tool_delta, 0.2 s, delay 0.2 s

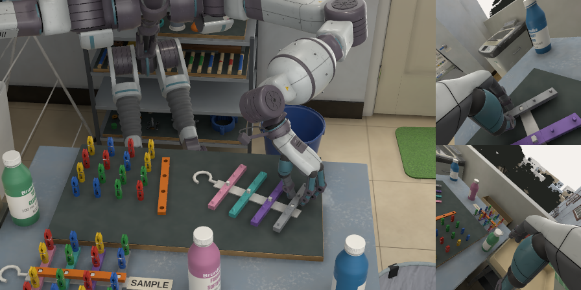R -566 877 1442, 0 100 0, 25 0 -97, 119, tips 21 -14 152, 30 130 154, 6 130 155. L 188 1190 1285, 1 100 -3, -88 2 47, 12, tips 21 -39 153, 30 -71 155, 6 -73 155. Camera 1240, -1 63 78, 100 1 0

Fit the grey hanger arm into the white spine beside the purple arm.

R500500500 L500500511500500500488t504479494i499516494m500507497
